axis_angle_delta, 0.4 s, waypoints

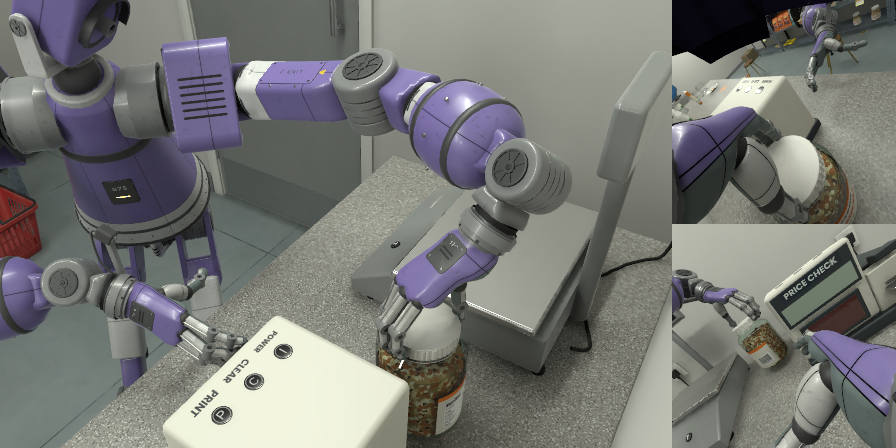R 375 187 107, -29 89 -34, 95 31 0, 96, tips 15 -36 106, 21 130 107, 4 130 108, -13 131 105. L 534 431 182, 0 0 -100, -21 98 0, 82, tips 15 0 125, 21 -98 125, 4 -98 125, -13 -93 122. Camera 1013 260 735, -78 11 -62, 17 98 -4

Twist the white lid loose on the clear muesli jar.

right position: 0.0 0.0 0.0; thumb: 0.0 0.0 0.0; index: 0.0 0.0 0.0; middle: 0.0 0.0 0.0; ring: 0.0 0.0 0.0
left position: -8.5 -6.4 0.7; rotation: 0.00 0.00 -1.00 29.4; gripper: 6.8; thumb: 0.2 -3.7 -0.2; index: -0.1 2.5 0.1; middle: 0.1 1.3 -0.1; ring: 0.0 0.0 0.0
